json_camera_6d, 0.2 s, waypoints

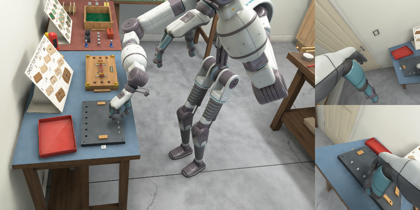R -210 69 1545, -10 76 64, -85 27 -45, 6, tips 24 40 134, 26 77 135, 9 54 93. L 62 -169 980, -10 76 64, 86 -26 44, 119, tips 21 14 152, 30 -130 154, 6 -130 154. Base. Camera 1906, 10 -76 -64
{"right": {"position": [-0.210, 0.069, 1.545], "rotation": [0.515, 0.587, -0.625, -0.852, 0.267, -0.451], "gripper": 0.006, "thumb": [0.024, 0.040, 0.134], "index": [0.026, 0.077, 0.135], "middle": [0.009, 0.054, 0.093]}, "left": {"position": [0.062, -0.169, 0.980], "rotation": [-0.504, -0.593, 0.628, 0.858, -0.259, 0.444], "gripper": 0.119, "thumb": [0.021, 0.014, 0.152], "index": [0.030, -0.130, 0.154], "middle": [0.006, -0.130, 0.154]}, "base": [0.000, 0.000, 0.000]}

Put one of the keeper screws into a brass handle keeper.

{"right": {"position": [-0.213, 0.075, 1.544], "rotation": [0.515, 0.587, -0.625, -0.852, 0.267, -0.451], "gripper": 0.006, "thumb": [0.024, 0.040, 0.134], "index": [0.026, 0.077, 0.135], "middle": [0.009, 0.054, 0.093]}, "left": {"position": [0.062, -0.169, 0.980], "rotation": [-0.504, -0.593, 0.628, 0.858, -0.260, 0.444], "gripper": 0.119, "thumb": [0.021, 0.014, 0.152], "index": [0.030, -0.130, 0.154], "middle": [0.006, -0.130, 0.154]}, "base": [0.000, 0.000, 0.000]}
